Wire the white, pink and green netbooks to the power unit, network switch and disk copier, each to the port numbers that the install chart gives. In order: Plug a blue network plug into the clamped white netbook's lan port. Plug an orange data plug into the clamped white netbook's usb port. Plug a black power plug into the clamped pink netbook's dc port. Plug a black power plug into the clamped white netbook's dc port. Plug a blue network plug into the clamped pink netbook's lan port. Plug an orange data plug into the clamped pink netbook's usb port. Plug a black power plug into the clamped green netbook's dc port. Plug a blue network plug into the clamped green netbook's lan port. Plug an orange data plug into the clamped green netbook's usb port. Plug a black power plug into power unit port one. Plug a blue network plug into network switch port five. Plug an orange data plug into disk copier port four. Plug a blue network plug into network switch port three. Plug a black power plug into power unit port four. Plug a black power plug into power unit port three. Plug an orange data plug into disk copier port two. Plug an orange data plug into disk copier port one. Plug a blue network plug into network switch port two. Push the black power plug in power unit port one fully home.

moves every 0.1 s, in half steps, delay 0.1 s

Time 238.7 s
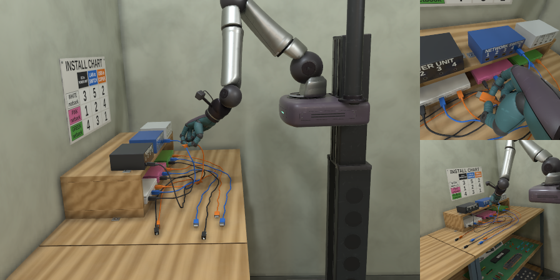C512 R479574585462588473441499581004t519534606i518560608m506545562r490542556l478541551e528450613

R502478633502538500500
R501490637502532500500
R501496639502528500500
R504500641500526500500
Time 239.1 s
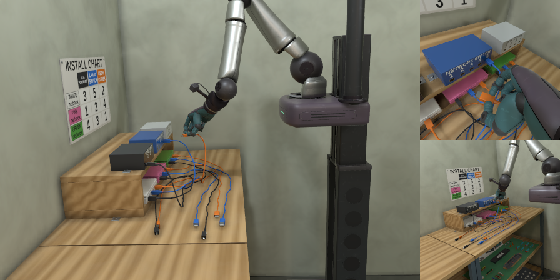C512 R479570607457589483461499592004t519534606i518560608m506545562r490542556l478541551e534445619

R502500641500526502500
R502500641502524502500
R501500639502524500500e518504550
R502500641502524500500
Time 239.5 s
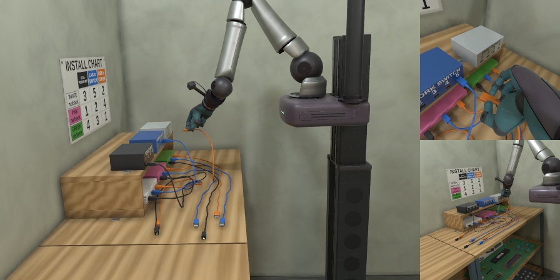C512 R478570631454588490476498597004t519534606i518560608m506545562r490542556l478541551e538444627

R504502641500526500500
R502502641500526500500
R501502635502524500500
R496506628502524500500
